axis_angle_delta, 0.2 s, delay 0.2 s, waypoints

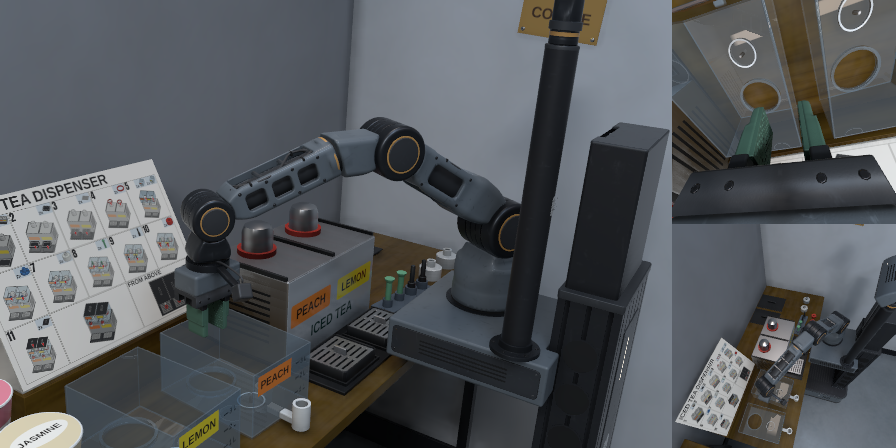R 354 515 176, 0 0 -100, 11 99 0, 30. Base. Camera -364 1324 733, 48 -81 -33, -85 -53 6

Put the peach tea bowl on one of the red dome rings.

position: -0.1 0.5 -2.3; rotation: 0.16 -0.02 0.99 3.0
base: 0.1 0.0 0.0
